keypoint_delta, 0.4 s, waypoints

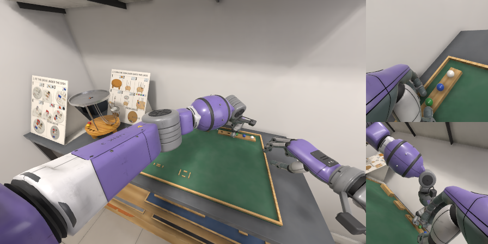R 286 318 257, -20 79 59, -25 -62 75, 26, tips 15 26 124, 24 67 125, 6 68 125, -10 40 66. L 270 416 475, 0 100 0, -67 0 -74, 12, tips 17 -28 106, 18 -66 108, 6 -44 74, -10 -40 66. Base. Head 26 35. Camera 432, 0 58 81, 100 0 0

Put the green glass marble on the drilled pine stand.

R500500500499497503501503497t500500500i500500500m500500500r500500501 L502507498503501504496501497t500498500i500502500m500500500r500500499 B500500500 E499500
